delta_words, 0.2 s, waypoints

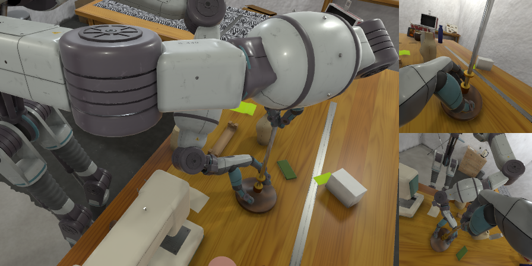R 208 483 541, 1 100 -2, -74 2 67, 0, tips 21 50 152, 30 62 154, 5 70 155. L 205 784 545, 60 68 -41, -66 15 -73, 64, tips 22 -15 153, 30 -100 155, 5 -100 155. Base. Camera 1602, 2 70 71, 100 -3 0

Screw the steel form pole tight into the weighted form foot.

R up 1 tipaway 1 cw 29t502518493i499490496m501491496 L down 10 away 1 tipaway 0 open 2t489502499i500500500m499501501 B500500500
